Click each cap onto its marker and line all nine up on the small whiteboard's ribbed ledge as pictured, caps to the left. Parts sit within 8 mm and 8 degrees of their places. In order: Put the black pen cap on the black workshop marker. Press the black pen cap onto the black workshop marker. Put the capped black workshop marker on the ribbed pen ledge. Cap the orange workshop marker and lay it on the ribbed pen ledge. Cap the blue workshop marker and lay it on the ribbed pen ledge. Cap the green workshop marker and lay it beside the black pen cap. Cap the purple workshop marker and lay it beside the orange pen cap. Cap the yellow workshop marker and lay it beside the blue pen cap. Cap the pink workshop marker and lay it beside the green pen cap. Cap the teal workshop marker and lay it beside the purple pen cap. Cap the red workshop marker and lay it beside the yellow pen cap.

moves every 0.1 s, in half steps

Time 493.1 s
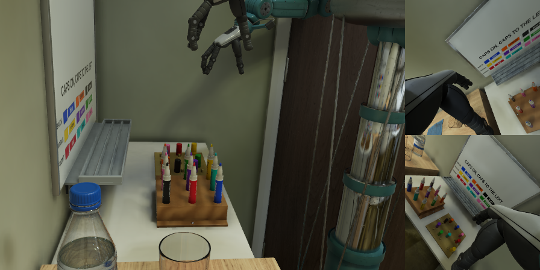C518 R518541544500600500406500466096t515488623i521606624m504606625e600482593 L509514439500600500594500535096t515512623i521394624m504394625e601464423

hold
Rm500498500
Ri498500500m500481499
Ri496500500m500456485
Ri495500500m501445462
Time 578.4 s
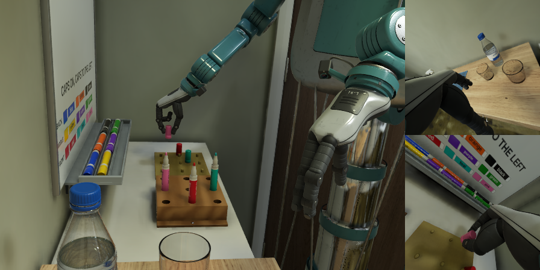C518 R477587529500600500401500511006t516530624i516559625m506544568e545500573 L543554364500600500566500575096t515512623i521394624m504394625e631521390

R506464398499480502500e479514479
R508464399499480502500m500500497
R508464399500480500500
R508464399500480500500m500500497
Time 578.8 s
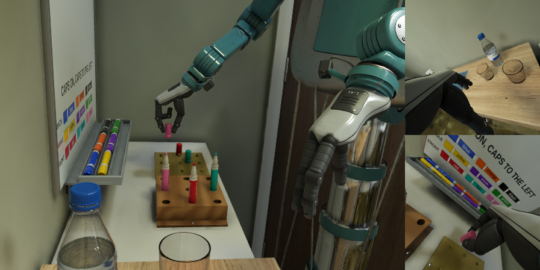C518 R479579507499600500400499496006t516530624i516559625m506544565e541504568 L543554364500600500566500575096t515512623i521394624m504394625e631521390

R506466398500480500500
R506470398500480500500
R507474396498480499500
R507480396497480501500e475530443
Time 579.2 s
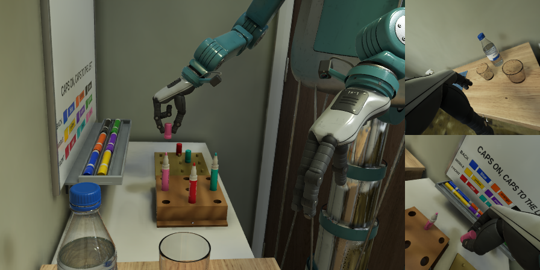C518 R480573486499600500402499482006t516530624i516559625m506544563e536510558 L543554364500600500566500575096t515512623i521394624m504394625e631521390

R507488396499482502500e476528436
R508496404500482500500
R506498423500486500500
R503500449500490500500
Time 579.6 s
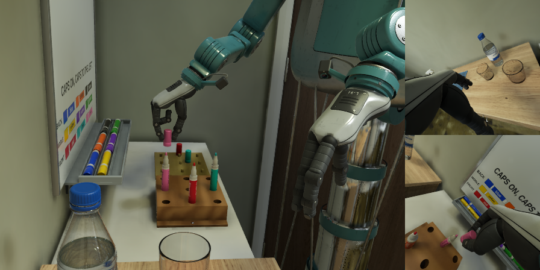C518 R482572468498600500404498471006t516530624i516559625m506544563e532515545 L543554364500600500566500575096t515512623i521394624m504394625e631521390

R500500475
R500500491
hold
hold
R501518498t502520493i504480492m500501500
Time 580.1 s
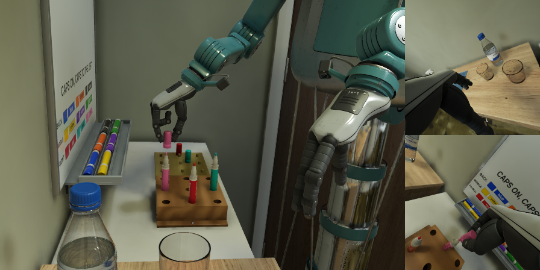C518 R482572466498600500405498470006t516530624i516559625m506544563e532516542 L543554364500600500566500575096t515512623i521394624m504394625e631521390

R501536494t503528489i505473487
R501548494
R499548497t504528488i503472486
R501540503
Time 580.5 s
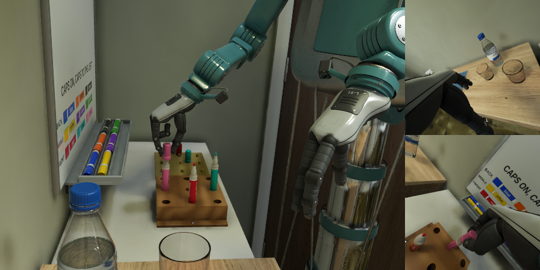C518 R482581465498600500405498470005t515531624i516559625m506545563e534518539 L543554364500600500566500575096t515512623i521394624m504394625e631521390

R503530504m500500499
R504524505
R506528506
hold
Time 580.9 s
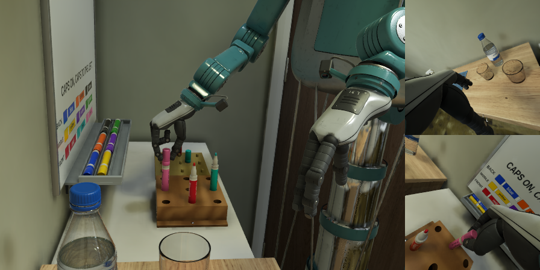C518 R482584465497600499405497470005t515532623i516559625m506545562e535519539 L543554364500600500566500575096t515512623i521394624m504394625e631521390

hold
hold
R503494504t503526490i505472487
R502464501t503524491i505474488
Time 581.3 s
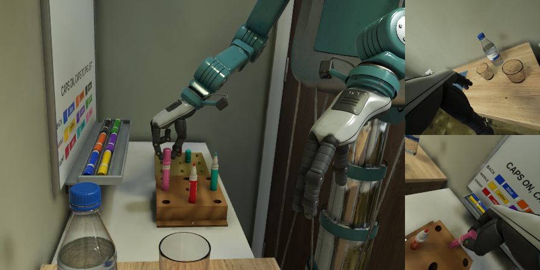C518 R482583465498600500405498470006t515531623i516559625m506545562e534519539 L543554364500600500566500575096t515512623i521394624m504394625e631521390

R498426499t502524492i504475489e479484518
R495398504t503523492i504476490
R484400528507502504500i503477490
R471420552516506509500t503522492
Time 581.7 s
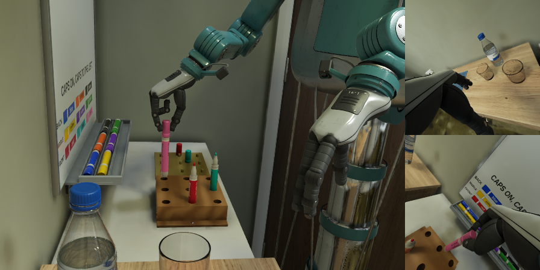C518 R480564469496600503404497471006t515531624i517559625m506545562e530515544 L543554364500600500566500575096t515512623i521394624m504394625e631521390

R458448575522508510500
R452468587525510512500i502478490
R449478593527510513500
R449480593527510513500e480464537
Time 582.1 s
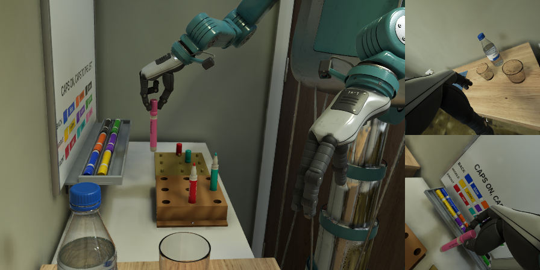C518 R469557488489597521403494476004t512532623i524557625m506545562e526509551 L543554364500600500566500575096t515512623i521394624m504394625e631521390

R449480593527510513500t506521493e480462537
R449484593527510513500t510517495i495482492
R449490595527510513500t511510498i493488495
R448498594526510515500t510508498i494490496
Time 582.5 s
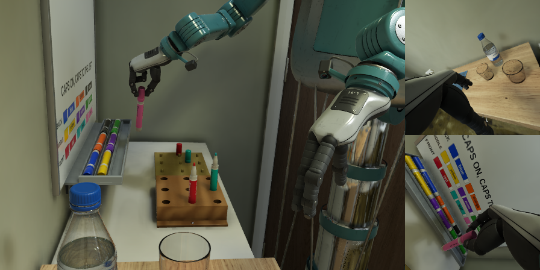C518 R458554508482590540402489482007t516530624i518558626m506545562e523502558 L543554364500600500566500575096t515512623i521394624m504394625e631521390

R449504593524510514500i497490496
R452510587524510511500t502511497i500491497
R462510568520508509500
R475508545514506508500t499512497i502489497
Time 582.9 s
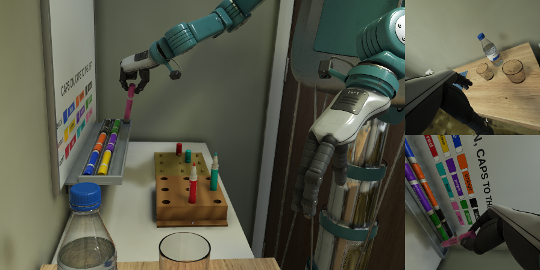C518 R449555525479581554402484486007t520530624i516559625m506545562e522498561 L543554364500600500566500575096t515512623i521394624m504394625e631521390

R487504523t499513496i502488496
R495502509t498513496i502487495
Rt498513496i502486495
Rt498514496
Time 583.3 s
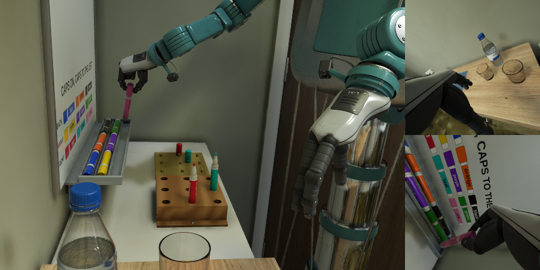C518 R448555527478580556402483486006t519531624i516559626m506545562e522498561 L543554364500600500566500575096t515512623i521394624m504394625e631521390

Ri503485495
hold
Rt499515495i502484494
Ri502483494
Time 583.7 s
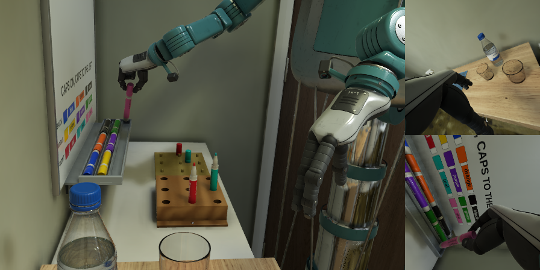C518 R448555527478580556402483486006t517531624i516559626m506545562e522498561 L543554364500600500566500575096t515512623i521394624m504394625e631521390

Rt500516495
R500506500t500514496i503485495e496498500
R499526502499500497500t499512496i502486495
R498544499494500494500t499511497i502487496
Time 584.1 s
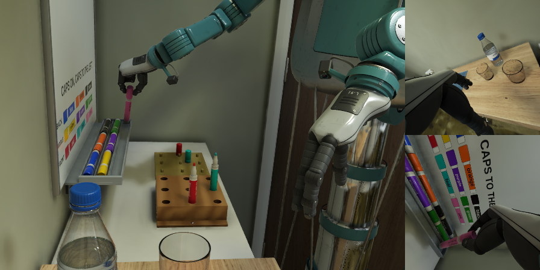C518 R448559527479581555402484486006t517531624i516559626m506545562e522499561 L543554364500600500566500575096t515512623i521394624m504394625e631521390

R496554477488500489500
R495556460484498487500t500510497i502488496
R490560456484498484500i502489496
R490564465484498484500t500511497i502488496
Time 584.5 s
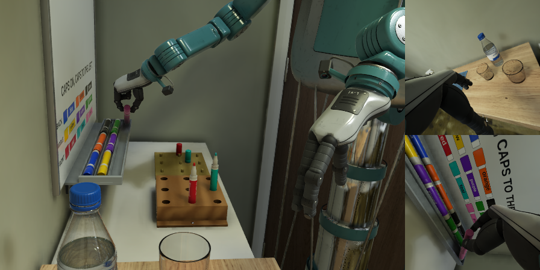C518 R447571519487588546401492487007t516530624i516559626m506545562e522504554 L543554364500600500566500575096t515512623i521394624m504394625e631521390

R490562476484498484500i502489496
R493556487486498488500
R496544495489500491500
R497530496
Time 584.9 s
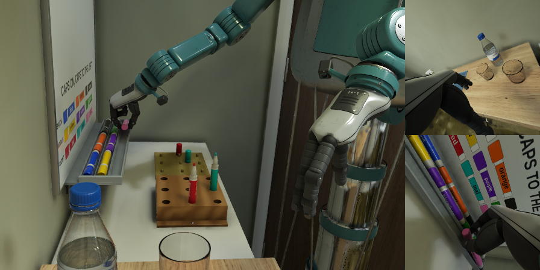C518 R446581516494592539401499486007t516530624i516559625m506545562e521507548 L543554364500600500566500575096t515512623i521394624m504394625e631521390

R498512499497500498500
R500504500
hold
hold
R499500502496500500500t501510497i501491497
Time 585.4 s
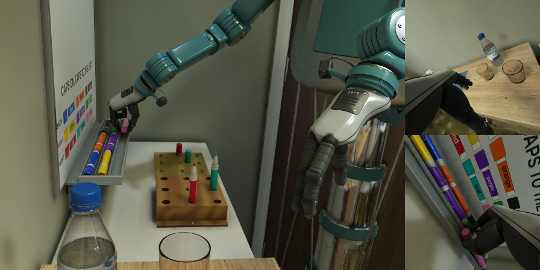C518 R446583516495593538401500486007t515530624i516559625m506545562e521508547 L543554364500600500566500575096t515512623i521394624m504394625e631521390

R499498502494500499500t500504499i500496499
Rt500499500i500501500
R500500500496500500500t500499500
R500498500t500498500i500501500
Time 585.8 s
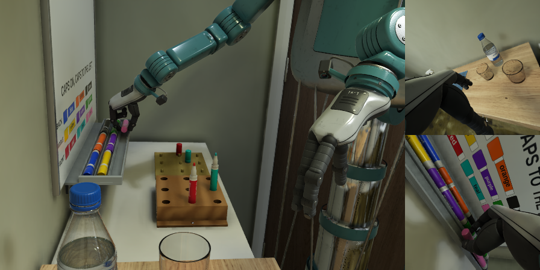C518 R445583516495594534401500486009t515529624i516560626m506545562e521507549 L543554364500600500566500575096t515512623i521394624m504394625e631521390

R500494500498500499500t500498500i500502500
R499486502496500500500t500496500i500504500
R503476504494500499500t500492500i500511500m500499505
R516458509492500498500t500494500i499510500m500499504e500470541
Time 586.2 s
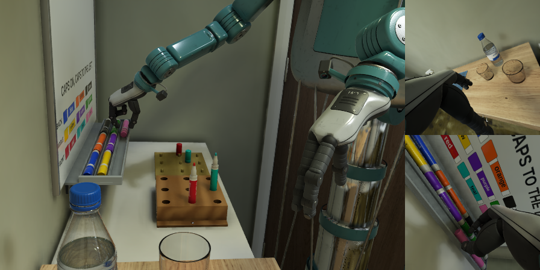C518 R446580516495595531401500486016t515524624i516565626m506545563e521506551 L543554364500600500566500575096t515512623i521394624m504394625e631521390

R533446514494502499500t500497500m500499509e506460558
R561460527491504500500m500499507
R585486536487506499500m500500506
R596510542485506498500
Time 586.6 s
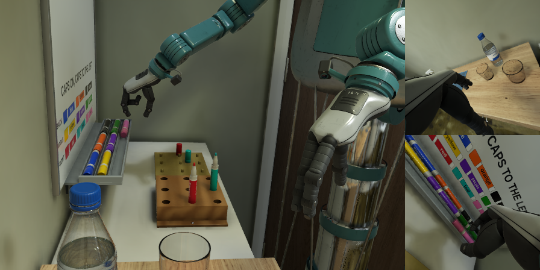C518 R457573521496597525401499489022t515521624i515572626m506543572e526498565 L543554364500600500566500575096t515512623i521394624m504394625e631521390

R594524541485506498500
R589540538485508498500m500500501
R584552538485508498500
R581564536485506498500
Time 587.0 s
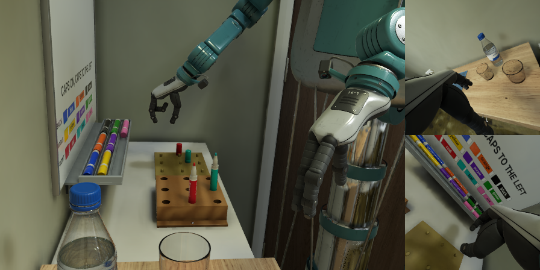C518 R476580529498599514400499494022t515521624i515573626m506543574e538495575 L543554364500600500566500575096t515512623i521394624m504394625e631521390

R575570534485506498500
R568572531486506497500e562522500
R561570527488506498500e557526493
R542560519491504500500e543526488
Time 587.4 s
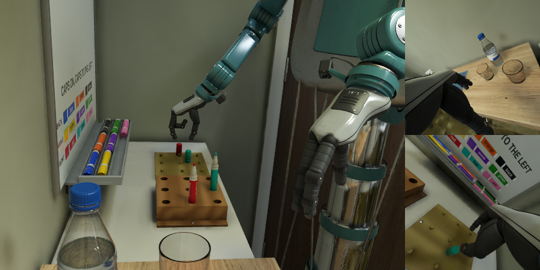C518 R490595535500600504400500498022t515521624i515573626m506543574e552499576 L543554364500600500566500575096t515512623i521394624m504394625e631521390

R527544513493504501500
R511522504
hold
hold
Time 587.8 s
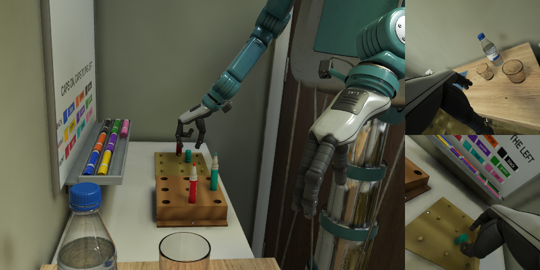C518 R494601537500600500400500500022t515521624i515573626m506543574e556502574 L543554364500600500566500575096t515512623i521394624m504394625e631521390

hold
hold
R498518499t500503500i500496500
R497534498t500505500i500494500
R498538499t500505500i500493500
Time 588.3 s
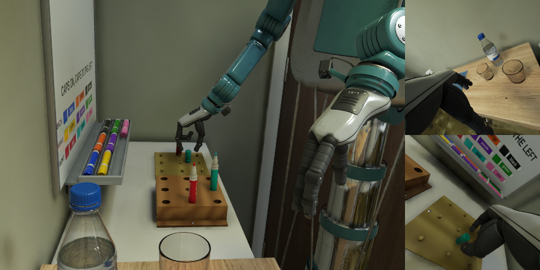C518 R494604536500600501400500500018t515523624i515570626m506543574e556505571 L543554364500600500566500575096t515512623i521394624m504394625e631521390

R500532500t500504500i500493500
R500522500t500504500i500493500
R501514498t500504500i501493500
Rt500504500i501493500
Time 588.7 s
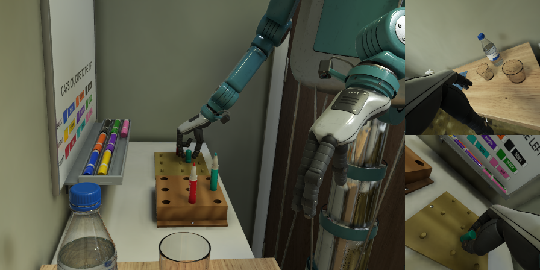C518 R494609536500600501400500500009t515528624i515561626m506543574e557508568 L543554364500600500566500575096t515512623i521394624m504394625e631521390

Rt500504500i501493500
Rt500504499i501494498
R501496503t501509497i502490496m500500497
R499476502t501514495i502487494
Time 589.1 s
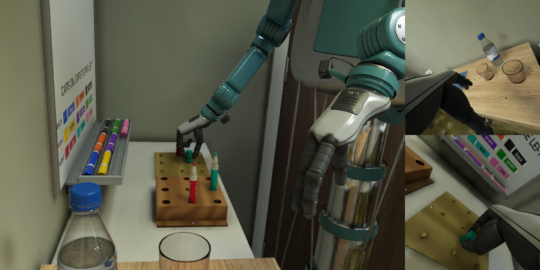C518 R494609536500600501400500500007t515528625i516558626m506543574e557508568 L543554364500600500566500575096t515512623i521394624m504394625e631521390

R498452499t501514496m500500497
R503428490500498500500t502515496i502487495m500500497e486452545
R509416475500496500500m500500497e484446546
R514426446500492500500t502514497m500500497
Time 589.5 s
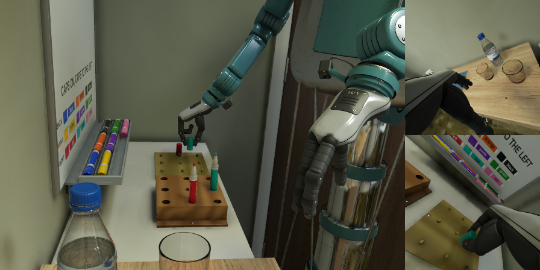C518 R494595534499600501400499499006t515530624i516558625m506544569e555499576 L543554364500600500566500575096t515512623i521394624m504394625e631521390

R521444420500486500500
R525456409498484499500m500500497
R526458407498484499500
R525458406500484500500e487520482
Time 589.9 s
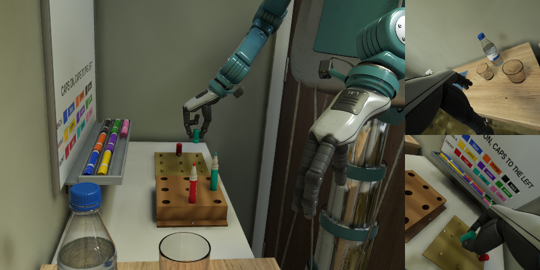C518 R499585517499600500401499489006t515530625i516558625m507544566e554500575 L543554364500600500566500575096t515512623i521394624m504394625e631521390

R527460405500484500500t502514496m500500497e486524476
R526460404499482502500
R526462404499482502500
R526466403500484500500m500501499
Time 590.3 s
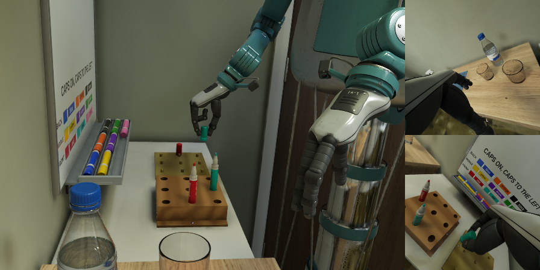C518 R505576497498600500403498476006t515530625i516558625m507544563e552506569 L543554364500600500566500575096t515512623i521394624m504394625e631521390

R526474403498484499500
R526482403498484499500e492544441
R525490409500484500500e493540439
R519496428500488500500e497532448
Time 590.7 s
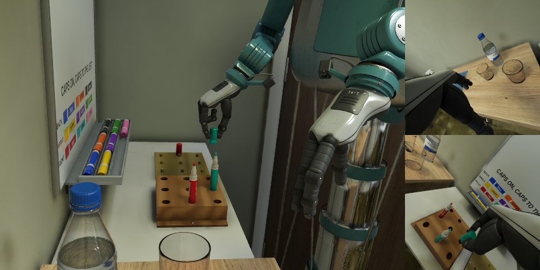C518 R510572477498600500406499466007t515530625i516558625m507545563e551515557 L543554364500600500566500575096t515512623i521394624m504394625e631521390

R514500450498492499500e499522465
R506500476
R502500492
hold
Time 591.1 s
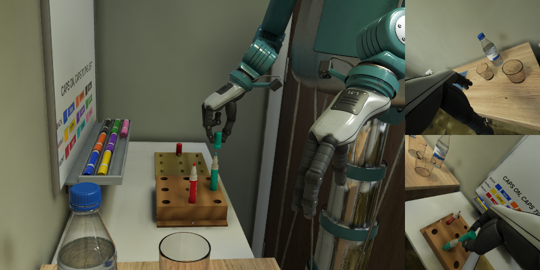C518 R512572470499600499407499462007t515530625i516558625m507545563e550518552 L543554364500600500566500575096t515512623i521394624m504394625e631521390

hold
hold
R498518499t503522492i503480492m500500501
R497536496t505530488i505473487
R499546497i505472487
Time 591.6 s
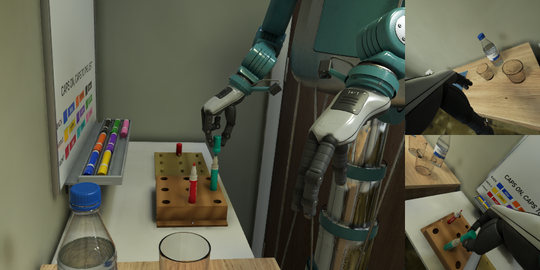C518 R512576470499600499407499462006t516531624i516558625m507545563e551519551 L543554364500600500566500575096t515512623i521394624m504394625e631521390

R500546500t504529488i506471486
R502540501m500500499
R501530503i506471486
R503524504
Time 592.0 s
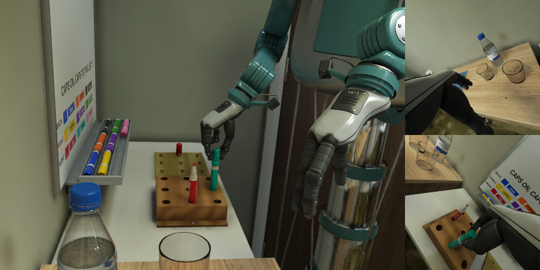C518 R512583469499600499407498462005t517531624i516558626m507545563e552520549 L543554364500600500566500575096t515512623i521394624m504394625e631521390

R505526507
hold
R503522506503500499500t502528488i506470485
hold
hold
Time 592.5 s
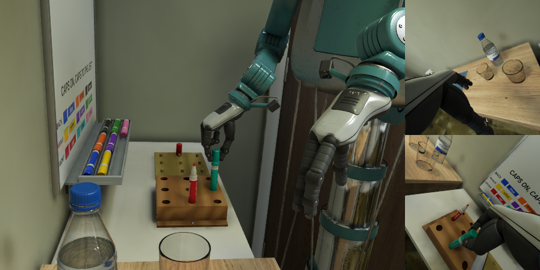C518 R512584469498600498407497462005t517531624i516558625m507545563e553520549 L543554364500600500566500575096t515512623i521394624m504394625e631521390

R503496504t502527489i506471486
R499468502t501525491i505473488e487494507
R497434498t501524491i505474488e483490511
R496406500502500501500t502524492i505475489e480490512
